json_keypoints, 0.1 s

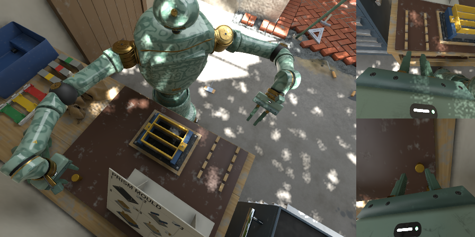R 574 -546 125, 2 4 -100, 72 -70 -1, 48. L 543 250 161, 42 -60 -68, -82 -57 -1, 24. Base. Camera 743 -165 815, -40 13 -91, 25 97 3
{"right": {"points": [570.7, -550.9, 245.3, 549.3, -522.8, 125.7, 598.0, -570.0, 125.1]}, "left": {"points": [492.9, 321.5, 243.3, 525.3, 237.5, 160.9, 561.3, 262.5, 161.3]}, "base": [0.0, 0.0, 0.000]}

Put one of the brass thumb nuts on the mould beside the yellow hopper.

{"right": {"points": [574.7, -560.1, 244.6, 551.2, -537.7, 124.2, 599.7, -585.0, 124.9]}, "left": {"points": [492.8, 321.7, 243.3, 525.1, 237.6, 161.0, 561.1, 262.6, 161.3]}, "base": [-0.1, 0.0, 0.000]}
